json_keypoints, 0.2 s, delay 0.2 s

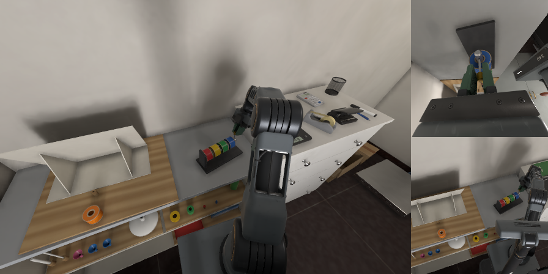R 510 -176 132, -10 35 -93, -96 -27 0, 15. Base. Camera 17 142 658, 67 -21 -71, -30 -95 0
{"arm": {"points": [521.7, -218.4, 243.3, 526.5, -171.2, 131.8, 493.1, -180.5, 131.8]}, "base": [0.0, 0.0, 0.000]}

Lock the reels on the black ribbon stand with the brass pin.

{"arm": {"points": [522.2, -217.9, 233.3, 524.4, -171.2, 121.8, 495.9, -179.2, 121.8]}}
